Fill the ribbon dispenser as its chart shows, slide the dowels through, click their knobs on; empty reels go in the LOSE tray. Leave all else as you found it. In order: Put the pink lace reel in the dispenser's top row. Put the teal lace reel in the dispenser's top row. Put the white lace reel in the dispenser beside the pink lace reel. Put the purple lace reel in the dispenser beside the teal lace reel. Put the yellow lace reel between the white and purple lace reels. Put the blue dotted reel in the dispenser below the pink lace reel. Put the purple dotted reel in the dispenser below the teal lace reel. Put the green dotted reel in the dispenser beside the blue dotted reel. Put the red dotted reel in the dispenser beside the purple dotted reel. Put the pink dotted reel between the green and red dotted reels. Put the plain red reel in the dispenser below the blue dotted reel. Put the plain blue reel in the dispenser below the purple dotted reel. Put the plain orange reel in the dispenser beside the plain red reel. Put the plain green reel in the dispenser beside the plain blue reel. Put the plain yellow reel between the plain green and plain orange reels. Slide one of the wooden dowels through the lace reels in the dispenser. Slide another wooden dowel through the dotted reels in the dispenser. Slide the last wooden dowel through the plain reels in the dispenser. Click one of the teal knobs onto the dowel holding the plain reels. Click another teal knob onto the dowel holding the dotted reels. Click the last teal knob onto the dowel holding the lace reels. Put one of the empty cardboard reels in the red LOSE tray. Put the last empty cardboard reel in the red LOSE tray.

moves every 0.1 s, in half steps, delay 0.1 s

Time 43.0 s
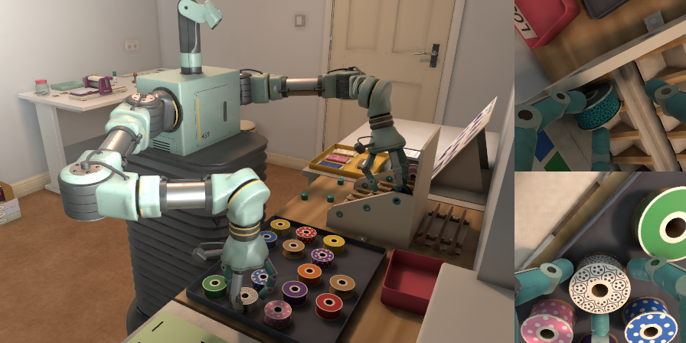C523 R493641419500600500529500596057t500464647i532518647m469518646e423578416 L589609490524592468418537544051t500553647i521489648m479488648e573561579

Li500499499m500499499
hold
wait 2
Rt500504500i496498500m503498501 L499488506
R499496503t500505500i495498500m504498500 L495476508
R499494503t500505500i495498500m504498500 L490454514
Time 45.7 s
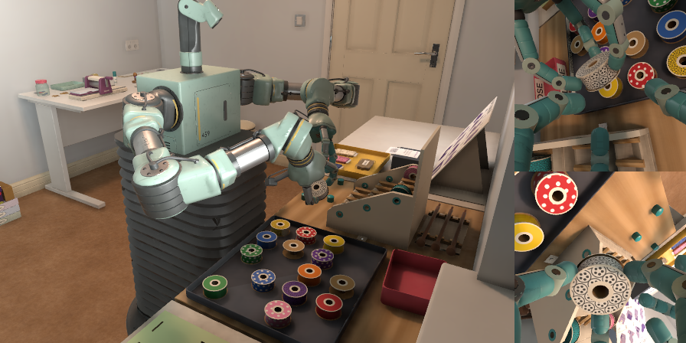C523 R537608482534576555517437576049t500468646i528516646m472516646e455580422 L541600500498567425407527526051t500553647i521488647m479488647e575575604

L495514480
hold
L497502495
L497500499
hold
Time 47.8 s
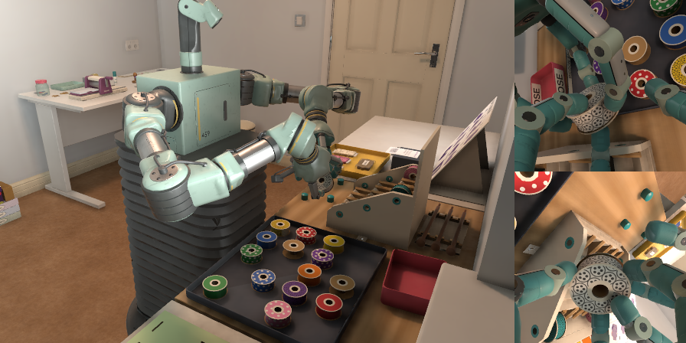C523 R541606488537571560514432572049t500468646i529515646m472516646e458582423 L540604496498566425407527526047t500553647i519490648m482490648e575578600

Li493503498
Li492503497
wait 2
Rt500506499i493497498m506496498
Rt500499500i499500500m501500500
Rt500498500i501501500m499501500
Rt500498500i502501500m498501500
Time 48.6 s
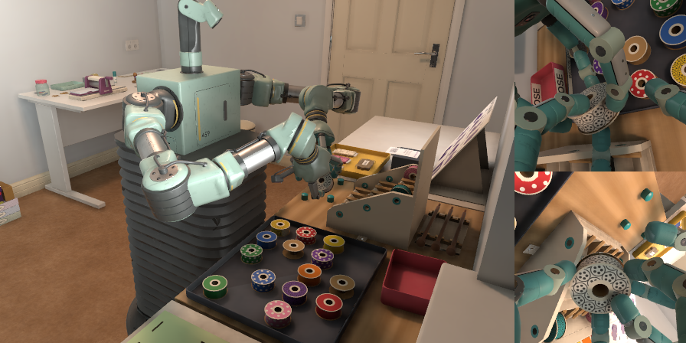C523 R541606488537571560514432572051t500466646i530516647m472517646e458582423 L540604496498566425407527526046t500553647i517491648m481491648e575578600

hold
hold
R496494498
R490488492
R485478479498500501500 L502498503
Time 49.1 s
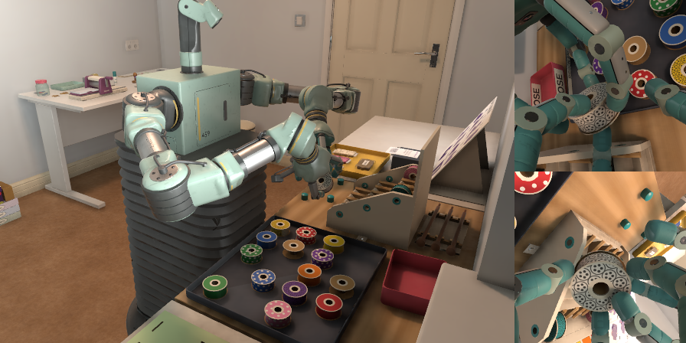C523 R541606488537571560514432572055t500465646i532517647m470517646e458582423 L540604496498566425407527526046t500553647i517491648m481491648e575578600

R475468464497500502500 L509500506502500499500
R471470445492498503500m499500500 L527498514509500495500
R467484431485498507500t500499500i500501500 L553492521519500488500
R467506420479498511500m499501500 L583484528531500481500
R466528411473496517500 L611476535541500475500
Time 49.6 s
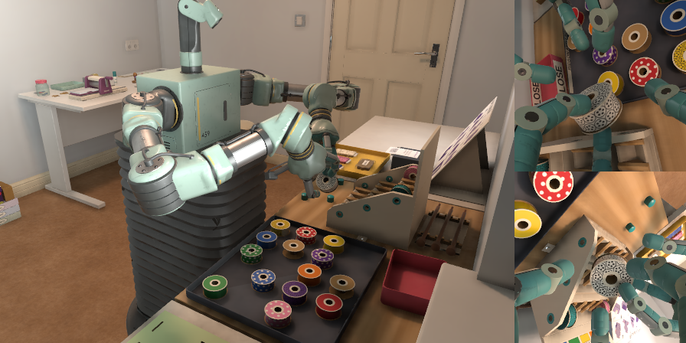C523 R536602479535574557515436575055t500464646i531517647m469518646e453578421 L545604498500570429408528528046t500553647i517492648m481491648e575576602

R467544405468496520500i500501500 L629468538549500469500e500416493
R469550404465496519500 L639464539553500467500e497416480
R469554401463496520500 L642462539554500466500
R469554401463496520500 L643462541554500466500
R468554402463496520500 L641464542554500466500
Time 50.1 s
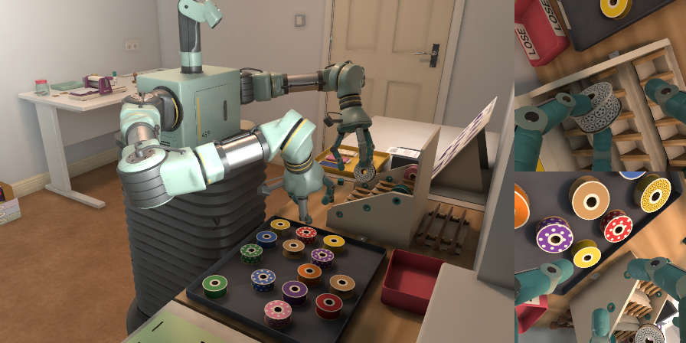C523 R530611459523589540520456587056t500464646i531518647m469518646e449573419 L572599506517588456415536539046t500553647i517492648m481491649e575560601

R469556404463496520500 L636468538553500467500
R469556404463496520500 L622482533546500472500
R469556404465496519500 L599500523536500475500
R470552406465496519500 L573518511524500483500
R471550412467496518500 L549532503
